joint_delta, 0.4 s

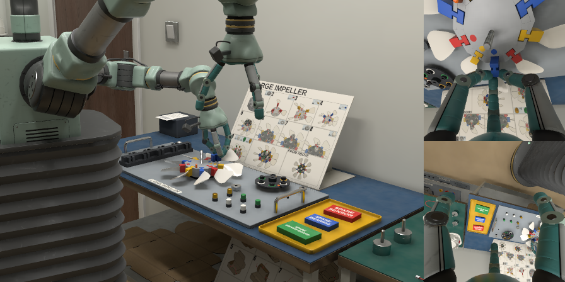R joints -17 132 25 111 -79 94 95, 389 -348 342, 0 0 -100, 0 100 0, 142, tips 0 -82 147, 71 41 147, -71 41 147. L joints 76 30 -80 87 -141 96 147, 605 136 77, 24 -8 -97, -46 87 -19, 6, tips 0 17 146, 11 -5 145, -2 -4 145. Torso joints 356. Base. Camera -177 -1342 584, 43 86 -27, 89 -45 0

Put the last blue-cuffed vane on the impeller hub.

L479497500492490481506494t501481490i487516489m502509497
